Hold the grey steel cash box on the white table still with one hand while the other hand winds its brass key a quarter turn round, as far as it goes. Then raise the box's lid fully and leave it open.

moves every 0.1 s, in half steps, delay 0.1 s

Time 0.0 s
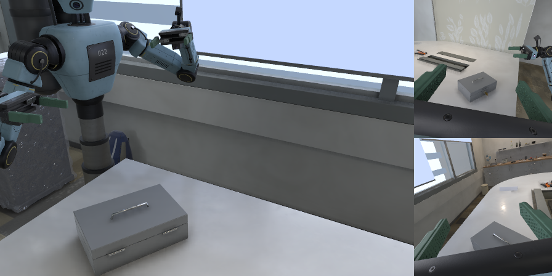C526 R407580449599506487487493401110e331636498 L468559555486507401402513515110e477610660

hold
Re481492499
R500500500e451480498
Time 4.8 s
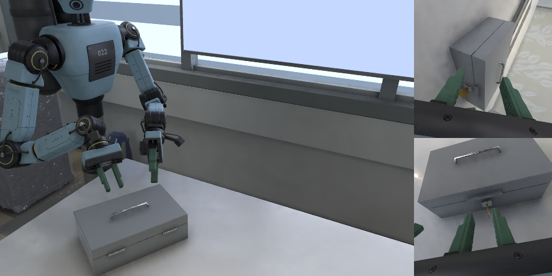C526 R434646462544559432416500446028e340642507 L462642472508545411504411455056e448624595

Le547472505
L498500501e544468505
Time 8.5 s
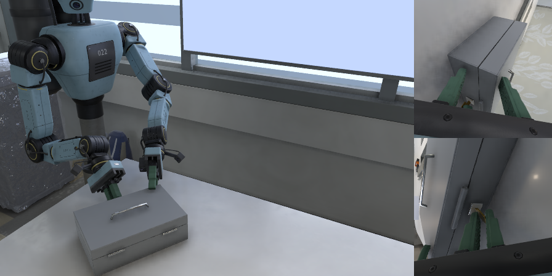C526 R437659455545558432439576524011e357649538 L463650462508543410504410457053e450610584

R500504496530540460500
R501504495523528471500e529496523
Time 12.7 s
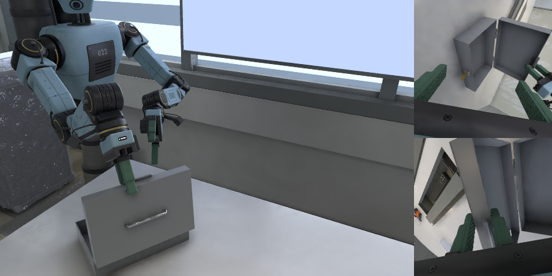C526 R460613405528586457454551573025e405599481 L461629487508545411505411455110e467617609

R522516467
R518516476504498502500
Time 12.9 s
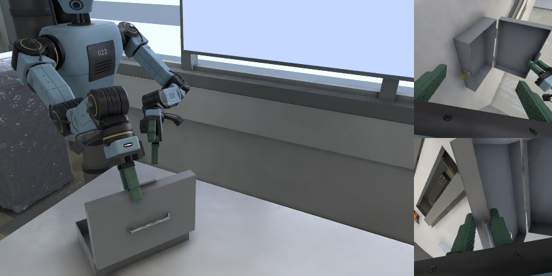C526 R463615400526587458454549574024e406592478 L461629487508545411505411455110e467617609

R513514483
R509512488
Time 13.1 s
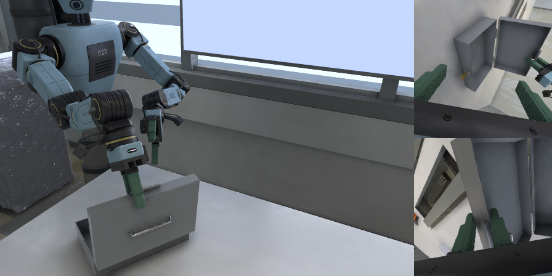C526 R465616398526588459453548574023e407587477 L461629487508545411505411455110e467617609

R504510495501500502500
hold
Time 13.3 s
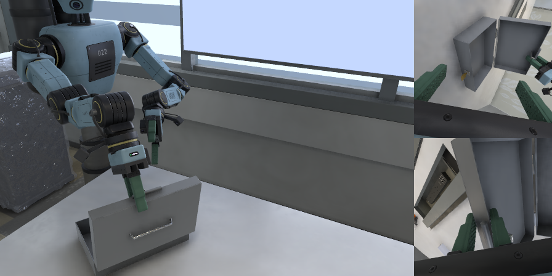C526 R465616396526588460453548574022e407585476 L461629487508545411505411455110e467617609

hold
R500500500500500500500
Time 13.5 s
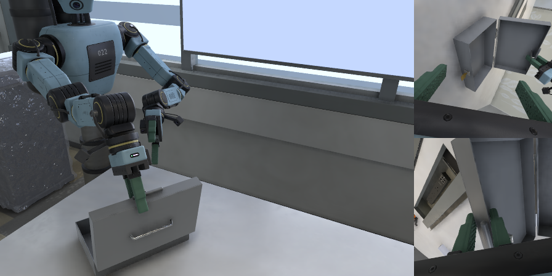C526 R466616396526588459453548574022e407585476 L461629487508545411505411455110e467617609

hold
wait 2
R498500501500500500523
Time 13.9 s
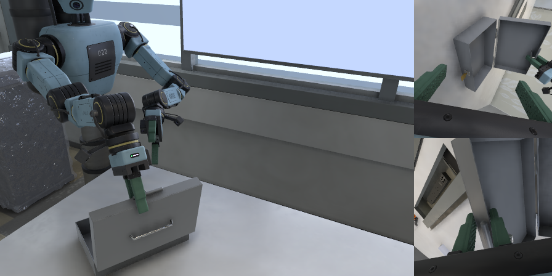C526 R466616396526588459453548574022e407585476 L461629487508545411505411455110e467617609

R499502503
R500504504501500502500
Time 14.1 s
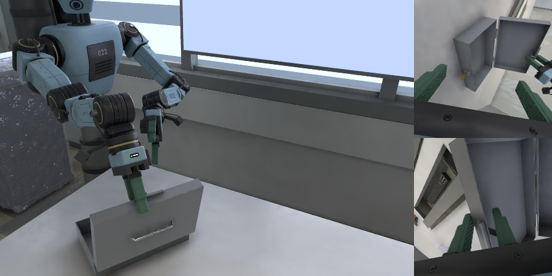C526 R465616396526588459453548574045e407585476 L461629487508545411505411455110e467617609

hold
R500500500501498502540
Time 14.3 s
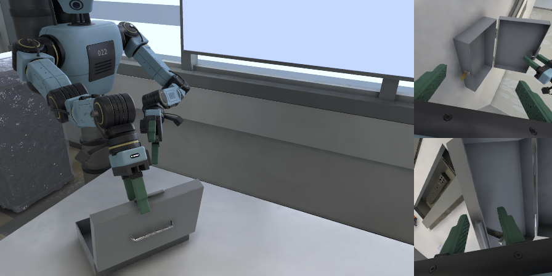C526 R465617397525588460453547574045e407585476 L461629487508545411505411455110e467617609

R498494504500498500540
R493484508500500500540
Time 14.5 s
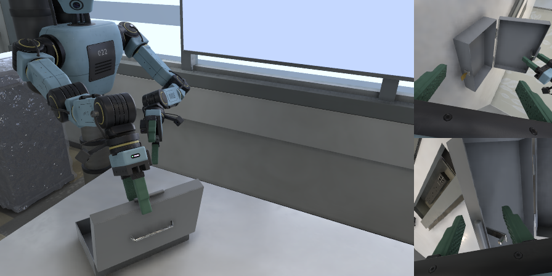C526 R465616397525588460452547574073e407585476 L461629487508545411505411455110e467617609

R488472519496500498536
R484458528492500493500
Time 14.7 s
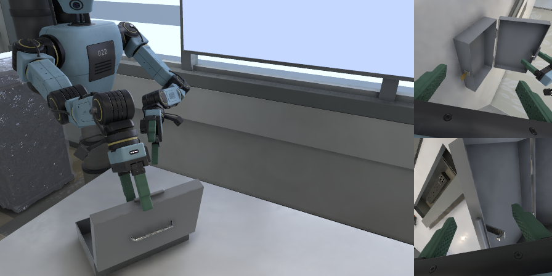C526 R464613398526587459453549574102e406589477 L461629487508545411505411455110e467617609

R477456536484500488500
R473454541478500485500
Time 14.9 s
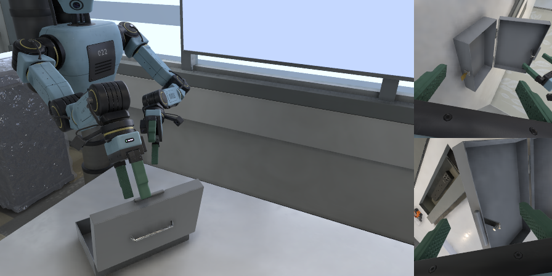C526 R462608402530584454455555570109e405598480 L461629487508545411505411455110e467617609

R470460545477500483500
R469466547478500485500
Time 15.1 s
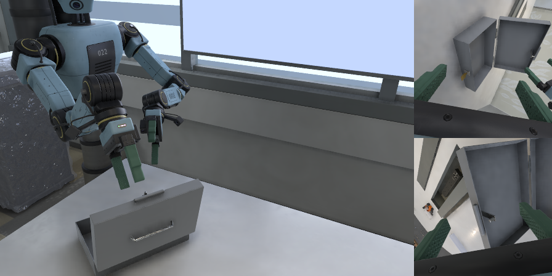C526 R459603407535577446459564565109e402607483 L461629487508545411505411455110e467617609

R470474545483502491500
R474478540490502494500
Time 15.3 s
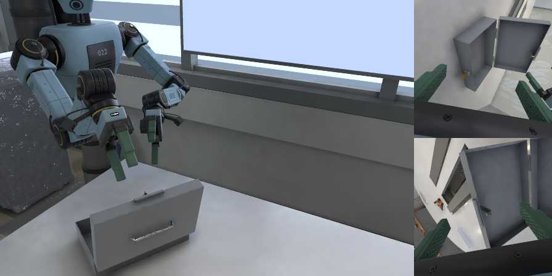C526 R455600412537572441461570560109e400613486 L461629487508545411505411455110e467617609

R481486531495500496500
R485492522
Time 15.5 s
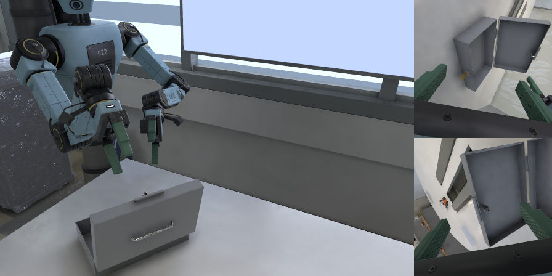C526 R453598416538569439463572559109e399616488 L461629487508545411505411455110e467617609

R491496512
hold
